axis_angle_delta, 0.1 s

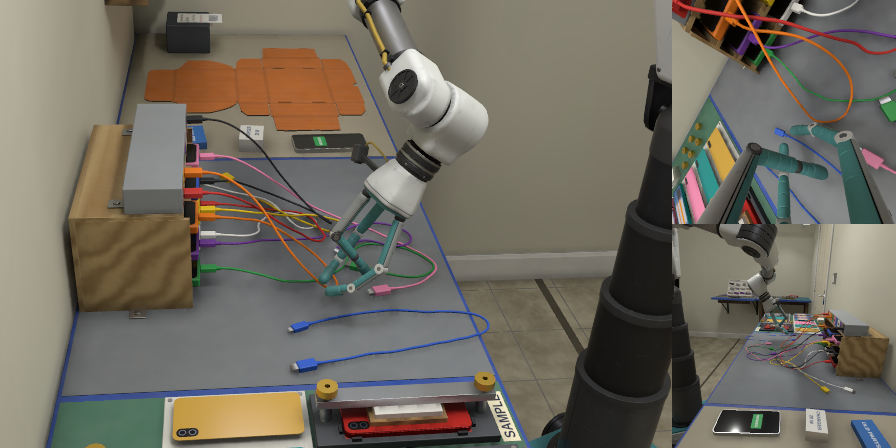R 562 -116 914, 56 -13 -82, -80 18 -57, 46, tips 0 53 154, 15 9 200, -15 8 199. Base. Camera 1068 762 1596, -44 -74 -50, -87 48 5

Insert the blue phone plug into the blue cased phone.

position: 0.2 0.3 -0.6; rotation: 0.01 0.01 1.00 5.0; thumb: 0.0 0.0 0.0; index: 0.0 0.0 0.0; middle: 0.0 0.0 0.0
base: 0.0 0.0 0.0
